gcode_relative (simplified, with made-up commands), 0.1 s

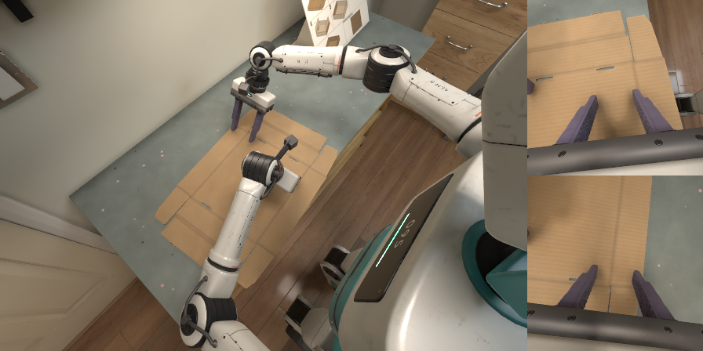R 623 -156 21, 4 38 -93, 99 9 7, 65. L 416 -123 19, 5 -49 -87, -100 -9 0, 65. Base. Camera 236 179 688, 30 -34 -89, -76 -65 -1

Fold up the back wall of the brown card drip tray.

T1 G91 G1 X-13.5 Y2.4 Z0.0 A0.0 B0.0 C-0.9 S65.6
T2 G91 G1 X-12.2 Y6.1 Z0.0 A0.0 B0.0 C-1.0 S65.6
